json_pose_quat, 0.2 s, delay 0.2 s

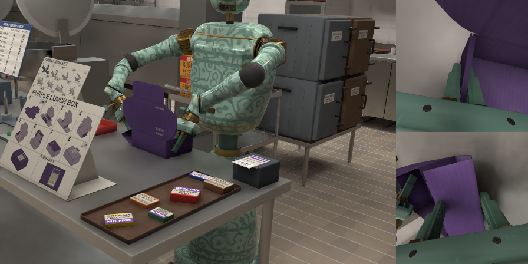R 441 -160 953, 2 72 -70, -2 -70 -72, 54. L 469 96 933, 64 -2 -77, -2 -100 1, 6. Base. Camera 1675 1295 1498, -72 -64 -28, -67 74 4
{"right": {"position": [0.441, -0.160, 0.953], "rotation": [0.390, -0.921, 0.013, -0.005], "gripper": 0.054}, "left": {"position": [0.469, 0.096, 0.933], "rotation": [0.007, 0.940, -0.010, 0.340], "gripper": 0.006}, "base": [0.000, 0.000, 0.000]}

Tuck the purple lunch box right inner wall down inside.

{"right": {"position": [0.442, -0.126, 0.982], "rotation": [0.344, -0.939, 0.014, -0.002]}, "left": {"position": [0.469, 0.096, 0.932], "rotation": [0.006, 0.939, -0.010, 0.344], "gripper": 0.007}}
